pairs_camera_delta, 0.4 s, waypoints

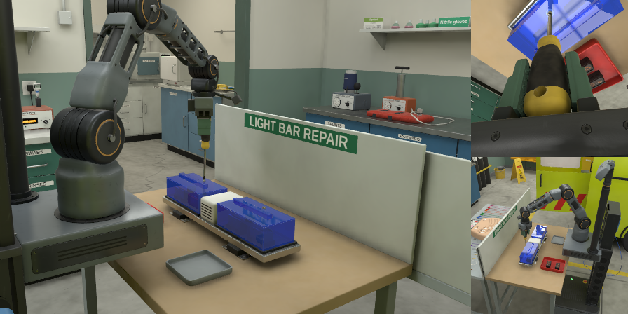R -96 -83 1396, -1 97 24, 7 24 -97, 32. Base. Camera 513, 2 -97 -23

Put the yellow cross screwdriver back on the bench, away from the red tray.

position x=-2 y=-19 z=-3 rotation rx=+0.2 ry=-2.3 rz=+0.2 grip=-16 | base forward=+0 left=+0 turn_left=+0.0
